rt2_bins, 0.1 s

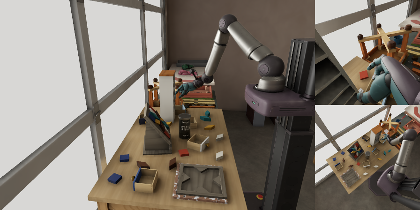R 493 -387 148, 69 23 -68, 31 -95 0, 46, tips 15 5 125, 16 88 126, 6 44 74, -10 40 66, -21 39 59. Base. Camera 547 1082 628, 6 -93 -35, -100 -5 -4

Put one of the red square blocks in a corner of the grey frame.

0 137 120 120 127 132 140 135 128 128 128 128 128 128 128 128 128 128 128 128 128 128 128 128 128 128
